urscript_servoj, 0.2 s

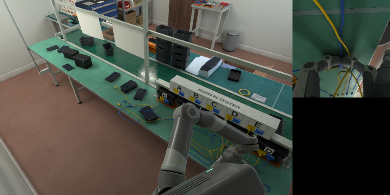R joints 61 69 -62 102 -77 -87 -34, -16 -524 755, 24 3 -97, 9 100 5, 0, tips 0 -14 158, 30 125 157, 0 9 161, -30 125 157. Torso joints 705. Base. Camera -42 220 1868, 49 -55 -68, -76 -65 -3
servoj([1.0646, 1.2072, -1.0832, 1.7735, -1.3447, -1.5184, -0.5937])
rq_move(255)
set_thumb([0.000, -0.014, 0.158])
set_index([0.030, 0.125, 0.157])
set_middle([0.000, 0.009, 0.161])
set_ring([-0.030, 0.125, 0.157])
set_torso([0.705])
set_base([0.000, 0.000, 0.0000])

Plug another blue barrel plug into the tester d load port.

servoj([1.0730, 1.2017, -1.0880, 1.7734, -1.3507, -1.5254, -0.5965])
set_thumb([0.000, -0.011, 0.156])
set_index([0.030, 0.122, 0.160])
set_middle([0.000, 0.003, 0.158])
set_ring([-0.030, 0.123, 0.159])
set_base([0.000, 0.000, 0.0001])
